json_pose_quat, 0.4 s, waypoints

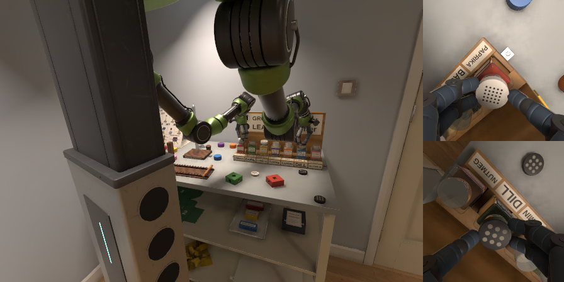R 770 -151 126, 1 0 -100, -91 41 -1, 33, tips 0 -25 146, 12 25 146, -12 25 146. L 680 169 126, 0 0 -100, 56 83 0, 33, tips 0 25 145, 12 -25 146, -12 -25 146. Base. Camera -277 -403 478, 73 61 -31, 63 -78 -6
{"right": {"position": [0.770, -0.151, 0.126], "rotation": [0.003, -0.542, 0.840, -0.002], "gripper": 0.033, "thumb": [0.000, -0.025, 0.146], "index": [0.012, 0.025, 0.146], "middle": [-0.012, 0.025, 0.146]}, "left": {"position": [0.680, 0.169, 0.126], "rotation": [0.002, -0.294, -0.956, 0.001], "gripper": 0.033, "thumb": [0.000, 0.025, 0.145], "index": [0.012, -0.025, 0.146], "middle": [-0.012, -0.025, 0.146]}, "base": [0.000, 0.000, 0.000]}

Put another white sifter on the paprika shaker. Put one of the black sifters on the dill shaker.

{"right": {"position": [0.770, -0.151, 0.121], "rotation": [0.003, -0.542, 0.840, -0.003], "gripper": 0.018, "thumb": [0.000, -0.020, 0.144], "index": [0.012, 0.020, 0.145], "middle": [-0.012, 0.021, 0.145]}, "left": {"position": [0.680, 0.169, 0.121], "rotation": [0.003, -0.294, -0.956, 0.002], "gripper": 0.018, "thumb": [0.000, 0.021, 0.144], "index": [0.012, -0.021, 0.146], "middle": [-0.012, -0.020, 0.145]}}
